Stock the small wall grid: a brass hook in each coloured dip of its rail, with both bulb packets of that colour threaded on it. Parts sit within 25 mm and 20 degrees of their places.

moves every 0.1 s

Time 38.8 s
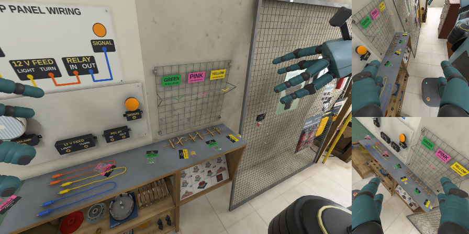C532 R568526341436560549539470587112t519434631i519566631m481566631r481434631e614555271 L453524285561563549556509418111t519566631i519434631m481434631r481566631e383549227 E467532

R500499498 L500500498
R500502498 L500502498
R500509498e500509500 L500509498e500509500
R500518498e500519499 L499519498e500519500
R500527498e500527499 L499528498e499528499
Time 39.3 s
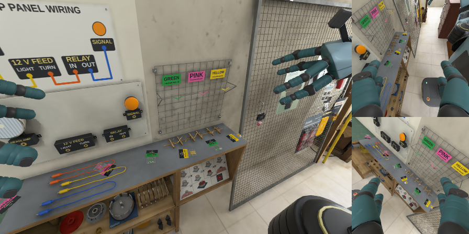C532 R568526341436560548539470587112t519434631i519566631m481566631r481434631e614555271 L453524285561563549556509418111t519566631i519434631m481434631r481566631e383549227 E467532

R500530499e500529497 L499530498e499529499
R499527499e500526498 L500527499e499526499
R499523498e500523499 L500523498e500523499
R499521498e500523502 L500521498e501523501
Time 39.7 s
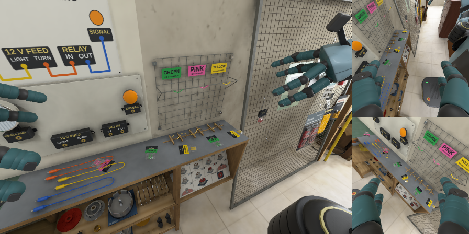C532 R568528341436560549539470587112t519434631i519566631m481566631r481434631e614557270 L453526285561563549556509418111t519566631i519434631m481434631r481566631e383551227 E467532

R500516498e500520504 L500517498e502519502
hold
hold
hold
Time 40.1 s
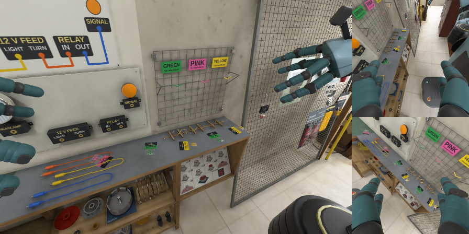C532 R568525341436560548539470587112t519434631i519566631m481566631r481434631e614555271 L453523285560563549556509418111t519566631i519434631m481434631r481566631e383548227 E467532

hold
hold
B500494501
B499484503
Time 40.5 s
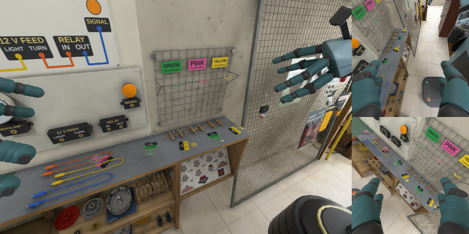C532 R568525341436560549539470587112t519434631i519566631m481566631r481434631e614555272 L453523285561563549556509418111t519566631i519434631m481434631r481566631e384548228 E467532

B498472506
B497461509
B497451510
B497445511
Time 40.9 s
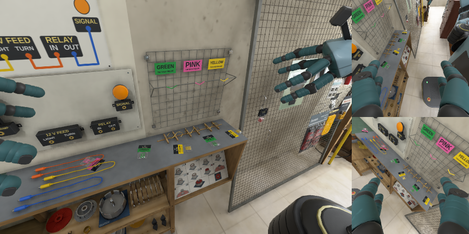C532 R568525341436560549539470587112t519434631i519566631m481566631r481434631e614555272 L453523285561563549556509418111t519566631i519434631m481434631r481566631e384548228 E467532

B497442512
B497442512
B497445512
B497451511
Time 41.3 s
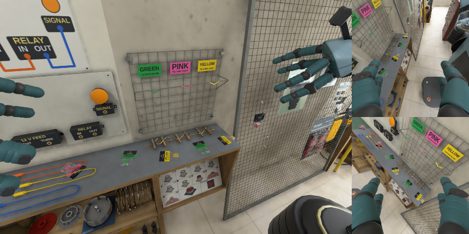C532 R568526341436560548539470587112t519434631i519566631m481566631r481434631e616555273 L453523285560563549556509418111t519566631i519434631m481434631r481566631e386548228 E467532

B497459509
B498469506
B499481504
hold
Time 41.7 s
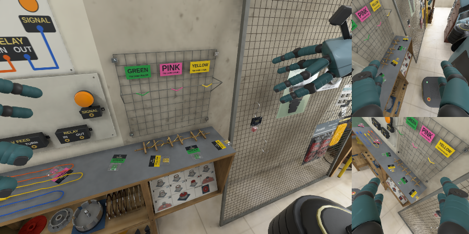C532 R567526341436560548539471587112t519434631i519566631m481566631r481434631e612555271 L452523285560563549556509418111t519566631i519434631m481434631r481566631e382549226 E467532

hold
hold
hold
hold
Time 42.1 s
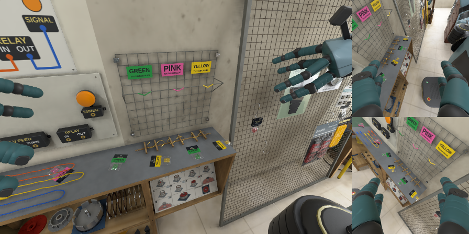C532 R568525341436560549539470587112t519434631i519566631m481566631r481434631e614555272 L453524285561563549556509418111t519566631i519434631m481434631r481566631e384549227 E467532

hold
hold
hold
R492505500503497496500
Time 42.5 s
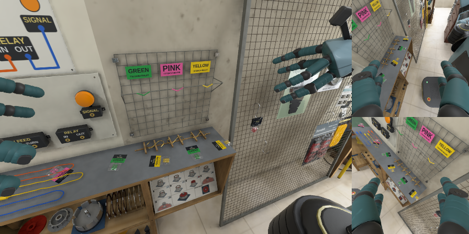C532 R568526341436560548539470587112t519434631i519566631m481566631r481434631e614555271 L453523285560563549556509418111t519566631i519434631m481434631r481566631e383548227 E467532

R485513503506494492500
R473524507511489486500
R462533510515484481500
R452542513518480476500
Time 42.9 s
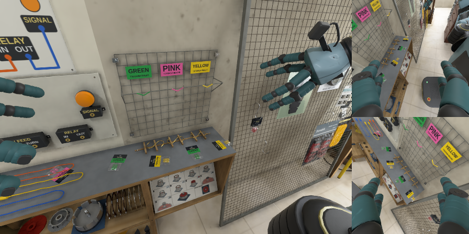C532 R563531343438562548529461587112t519434631i519566631m481566631r481434631e614556272 L453523285560563549556509418111t519566631i519434631m481434631r481566631e383548227 E467532

R444548515520476472500
R441552516520473470500
R439553517520471469500
R439554517519470469500
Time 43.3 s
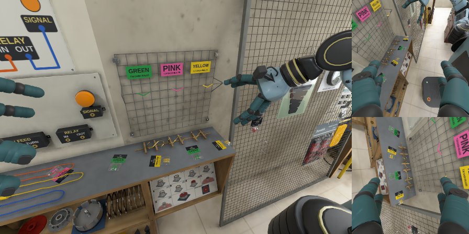C532 R543548349448571547486438577112t519434631i519566631m481566631r481434631e613556279 L453523285560563549556509418111t519566631i519434631m481434631r481566631e383548227 E467532

R438554517519470469500
R438554517518469470500
R438555518517468470500
R438555518515467471500
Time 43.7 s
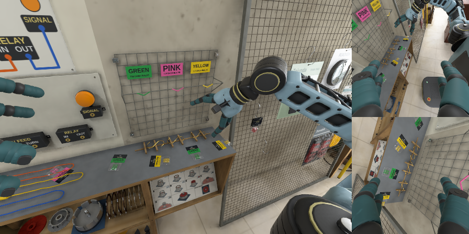C532 R524566356458578545441438552112t519434631i519566631m481566631r481434631e608553295 L453523285560563549557509418111t519566631i519434631m481434631r481566631e384548227 E467532

R438555519514467471500
R438555519512467471500
R438555519511466471500
R438555520510466472500e434522555
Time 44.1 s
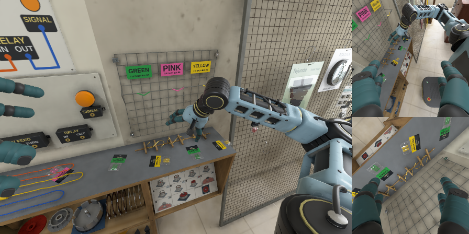C532 R505584362468585542411458517112t519434631i519566631m481566631r481434631e593558316 L453523285560563549557509418111t519566631i519434631m481434631r481566631e384548227 E467532

R439555520509465472500
R439554521507465473500
R441553522506466473500
R445550522504468476500
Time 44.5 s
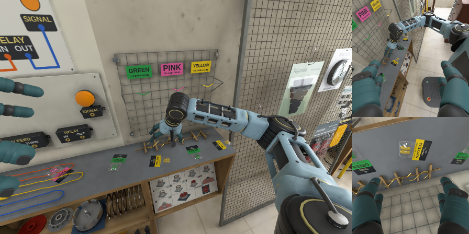C532 R488599368477589539403483483112t519434631i519566631m481566631r481434631e571564330 L453523285560563549557509418111t519566631i519434631m481434631r481566631e384548227 E467532

R452545521502472479500
R463536519500479484500
R474526516498486489500
R486515510
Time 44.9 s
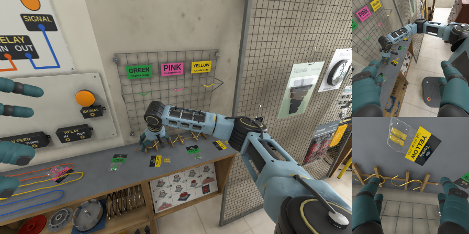C532 R473614376488593533412505453112t519434631i519566631m481566631r481434631e552568334 L453523284560563549557509418111t519566631i519434631m481434631r481566631e384548227 E467532

R494507505
hold
hold
hold
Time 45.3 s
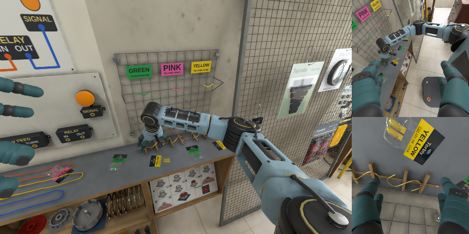C532 R471616377489594532413507451112t519434631i519566631m481566631r481434631e549568334 L453523284561563549556509418111t519566631i519434631m481434631r481566631e384548227 E467532

R499503503496499498500
R498506507491499497500
R497511513486499495500
R497515515482499493500
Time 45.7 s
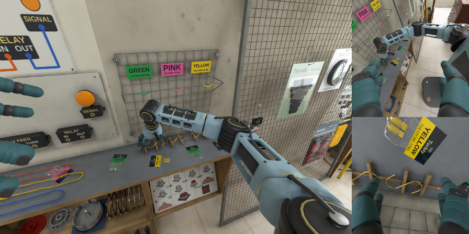C532 R470619380492597522414505449112t519434631i519566631m481566631r481434631e545569334 L453523284560563549557509418111t519566631i519434631m481434631r481566631e384548227 E467532

R497517513482499493500
R498517509484499494500
R499515504489499496500
R500512501
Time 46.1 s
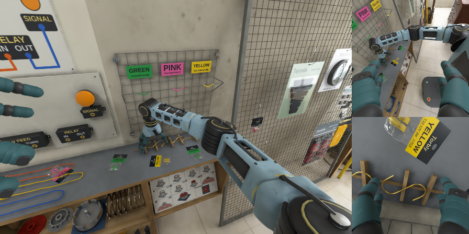C532 R470624383499600505415501448112t519434631i519566631m481566631r481434631e532569333 L453523284560563549557509418111t519566631i519434631m481434631r481566631e384548227 E467532

R499508499
R497504499499500500500t500502500i500499500m500499500r500501500
R495501498t500505502i500492503m500492503r500508503
R494500498t500504500i500496500m500496500r500504500
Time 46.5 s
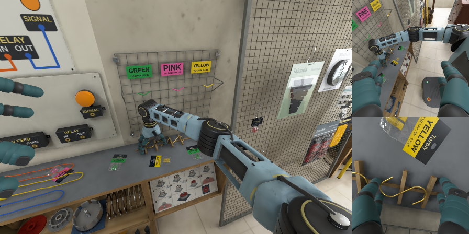C532 R468626383499600503415501447109t519437632i519563632m481563632r481437632e529569332 L453523284561563549556509418111t519566631i519434631m481434631r481566631e384548227 E467532

R494500497t500504501i500494502m500494502r500506502
R494500497t500512503i500481504m500480504r500519504
R495500497t500524503i500464502m500463502r500536502
R496500498t500533501i500449496m500448497r500551496
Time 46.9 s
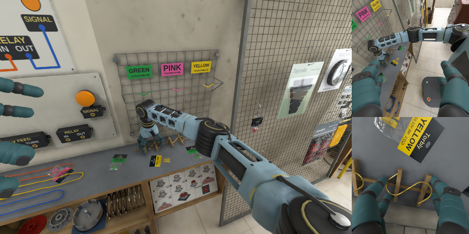C532 R466625382498600503415500447074t519453635i519543636m481546635r481457636e527569332 L453523284561563549556509418111t519566631i519434631m481434631r481566631e384548227 E467532

Rt500528499i500458493m500454494r500542493
Rt500518497i500464492m500467493r500536492
Rt499511499i500475496m500487498r500525496
Rt499502499i500488498m500500499r500513498
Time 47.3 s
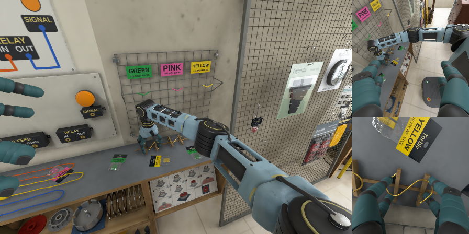C532 R466625382498600503414500448068t520458634i519542635m481534634r481457635e526569332 L453523285561563549556509418111t519566631i519434631m481434631r481566631e384548227 E467532

Rt499497500i500497499m500509500r500504499
R500503500t499493499i500502499m500515499r500498499
R500501499t500497500i500501500m500507500r500499500
R500498499501499498500t501502500i500499500m500497500r500501500
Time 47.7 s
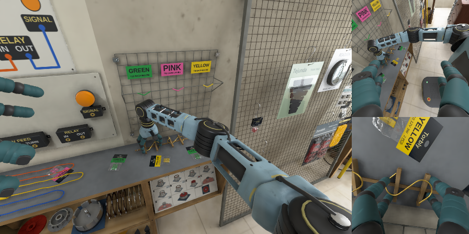C532 R466625382498600503415500448075t519453633i519544634m481541634r481455634e526569331 L453523285561563549556509418111t519566631i519434631m481434631r481566631e384548227 E467532

R500496498t501502501i500500501m500496500r500500501
Rt500499501i500503502m500498500r500498502
R501497498t500488500i500512501m500511498r500489501
Rt499484499i500516499m500522497r500483499
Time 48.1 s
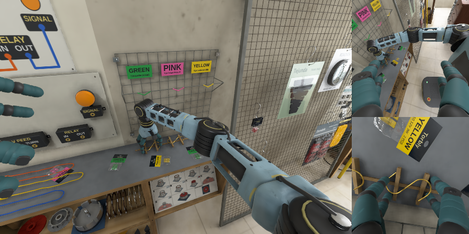C532 R466625382500600504415502447086t520448634i519551636m481543633r481449636e526568331 L453523284561563549556509418111t519566631i519434631m481434631r481566631e384548227 E467532

Rt499488498i500513497m500524497r500485497
Rt499494497i500507496m500517498r500491496
Rt499498498i500503497m500508499r500498497
Rt500498499i500502498r500500498
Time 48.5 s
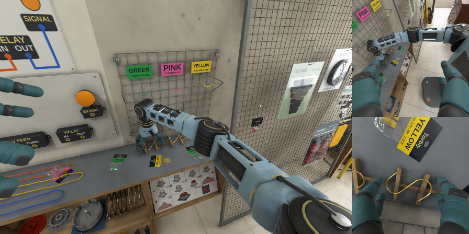C532 R466625382500600504415502447105t519439631i519560632m481562631r481438632e526568331 L453523284561563549556509418111t519566631i519434631m481434631r481566631e384548227 E467532

Rr500500499
hold
R501499498m500499500
R502499498
hold
Ri500501500
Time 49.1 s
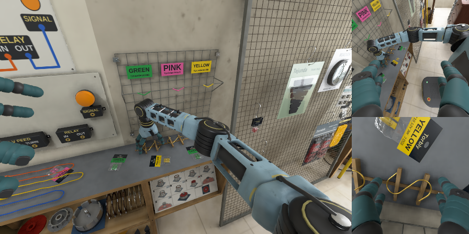C532 R466624382500600504415502447107t519438631i519561631m481562631r481438631e526568331 L453523284561563549556509418111t519566631i519434631m481434631r481566631e384548227 E467532

hold
hold
R501496498501502502500
R503493497502505503500
R507489496502512505500
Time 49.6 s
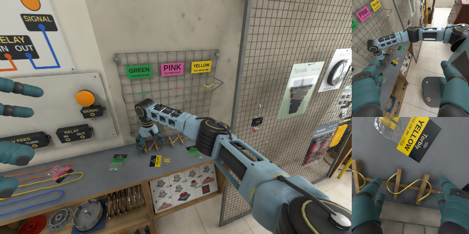C532 R466624382499600505414501449108t519438631i519562631m481562631r481438631e528568332 L453523284561563549556509418111t519566631i519434631m481434631r481566631e384548227 E467532

R511488495501519506500e526498506
R515490495500524505500
R517493496498526502500
R517496497496525500500
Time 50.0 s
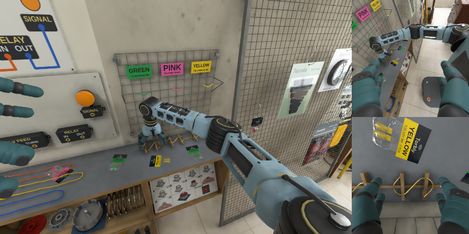C532 R470621380495600507405497470108t519438631i519562631m481562631r481438631e536568334 L453523284561563549556509418111t519566631i519434631m481434631r481566631e384548227 E467532

R515499498494522498500
R511502499493516496500
R506505499493510494500
R503506499495504494500
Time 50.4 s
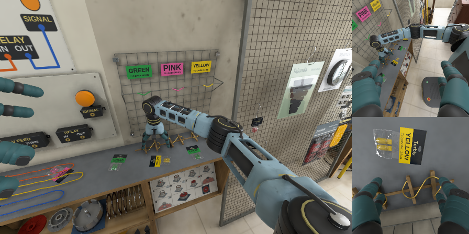C532 R474621380499600500400499490108t519438631i519562631m481562631r481438631e536568333 L453523284561563549556509418111t519566631i519434631m481434631r481566631e384548227 E467532

R500506499497502495500
hold
R500502498500502498500
R499500498500504499500
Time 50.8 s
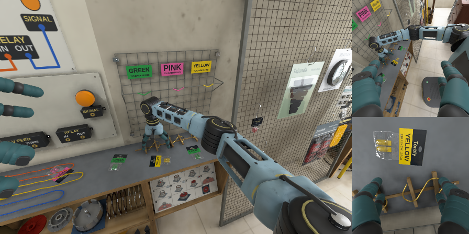C532 R474623380503600497400503493108t519438631i519562631m481562631r481438631e532568333 L453523284561563549556509418111t519566631i519434631m481434631r481566631e384548227 E467532

R497499497500506500500
R496499497500508500500
R496500497500509500500
R497500497500508500500
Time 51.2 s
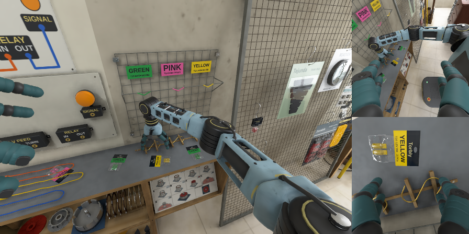C532 R473623380504600497400504500108t519438631i519562631m481562631r481438631e530568332 L453523284561563549556509418111t519566631i519434631m481434631r481566631e384548227 E467532

R498499497500506500500
R499498498501503500500
R500497498502501501500
R501496499504498502500
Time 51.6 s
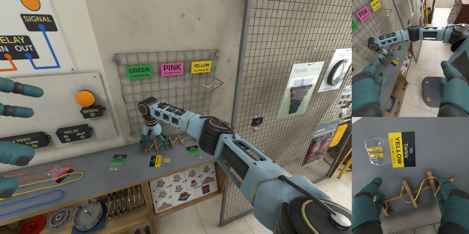C532 R472623379503600498400503505108t519438631i519562631m481562631r481438631e530568332 L453523284561563549556509418111t519566631i519434631m481434631r481566631e384548227 E467532

R501495499506495503500
R502496500505495503500
hold
hold
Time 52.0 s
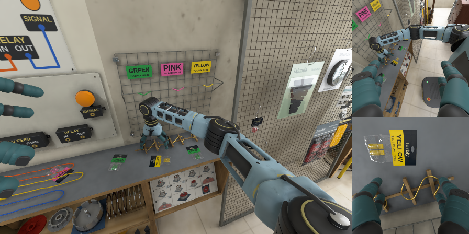C532 R472622380500600503400500501108t519438631i519562631m481562631r481438631e534569333 L453523284561563549556509418111t519566631i519434631m481434631r481566631e384548227 E467532

R500499499
hold
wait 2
R501499497500503501500
R502499495500506502500
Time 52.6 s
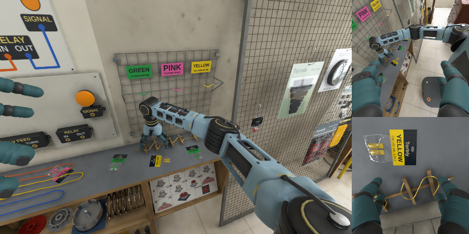C532 R472621379500600503400500501108t519438631i519562631m481562631r481438631e535569333 L453523284561563549556509418111t519566631i519434631m481434631r481566631e384548227 E467532

R502499493499510503500
R502498491498514503500
R502498489497515502500
R501499489497515501500
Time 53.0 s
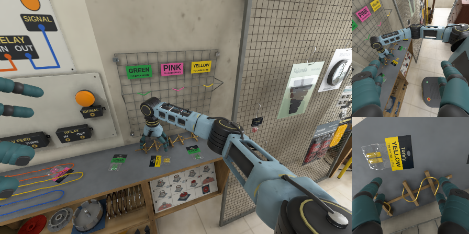C532 R472621377497600502401497514108t519438631i519562631m481562631r481438631e538570334 L453523284561563549556509418111t519566631i519434631m481434631r481566631e384548227 E467532

R501500491495513499500
R500501493494510497500
R500503495495506496500
R500504497496503496500
